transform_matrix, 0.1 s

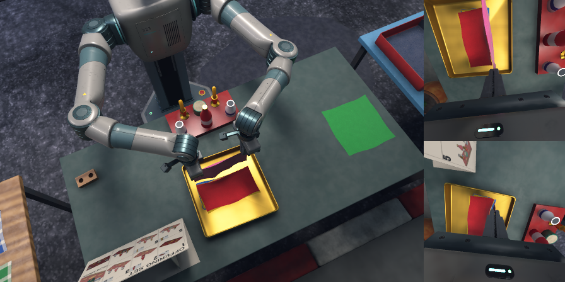R 703 -107 199, -1 0 -100, -100 1 1, 2. L 705 107 199, 0 0 -100, -100 1 0, 2. Base. Camera 1058 -137 1274, -38 12 -92, 41 91 -4
right matrix: -0.012 -1.000 -0.006 0.703 -1.000 0.012 0.004 -0.107 -0.004 0.006 -1.000 0.199; gripper: 0.002
left matrix: -0.006 -1.000 0.000 0.705 -1.000 0.006 0.003 0.107 -0.003 0.000 -1.000 0.199; gripper: 0.002
base: 0.000 0.000 0.000

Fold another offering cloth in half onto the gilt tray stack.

right matrix: -0.012 -1.000 -0.005 0.703 -1.000 0.012 0.003 -0.107 -0.003 0.005 -1.000 0.199; gripper: 0.003
left matrix: -0.006 -1.000 0.000 0.705 -1.000 0.006 0.002 0.108 -0.002 0.000 -1.000 0.199; gripper: 0.003
base: 0.000 -0.001 0.000
